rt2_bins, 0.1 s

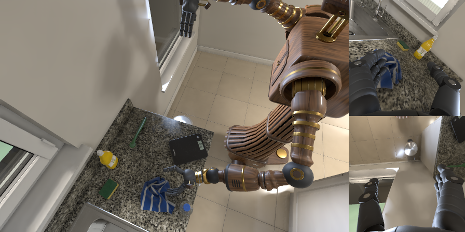R 666 17 1423, 0 0 -100, 0 100 0, 126, tips 0 -75 145, 23 74 147, 0 74 147, -23 74 147. L 531 746 1051, 89 43 -16, 45 -75 49, 94, tips 0 56 145, 23 -55 147, 0 -55 147, -23 -55 147. Camera 410 861 1971, 21 -46 -86, -93 -36 -4

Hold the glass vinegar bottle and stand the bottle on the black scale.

0 128 128 128 128 128 128 0 128 128 128 128 128 128 128 128 128 128 128 128 118 123 128 136 128 142 65 128 128 128 128 128 128 128 128 128 128 128 128
